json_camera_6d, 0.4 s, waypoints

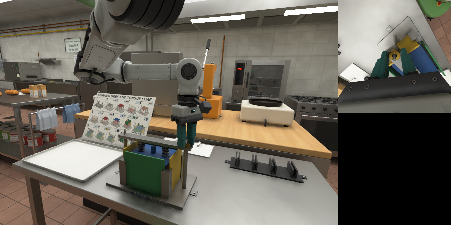R 55 96 567, -2 97 22, -79 12 -60, 31. Base. Camera 400, 3 -97 -22
{"arm": {"position": [0.055, 0.096, 0.567], "rotation": [0.609, 0.190, -0.770, -0.793, 0.120, -0.597], "gripper": 0.031}, "base": [0.000, 0.000, 0.000]}

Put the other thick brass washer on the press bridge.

{"arm": {"position": [0.055, 0.082, 0.564], "rotation": [0.609, 0.190, -0.770, -0.793, 0.120, -0.597], "gripper": 0.038}, "base": [0.000, 0.000, 0.000]}
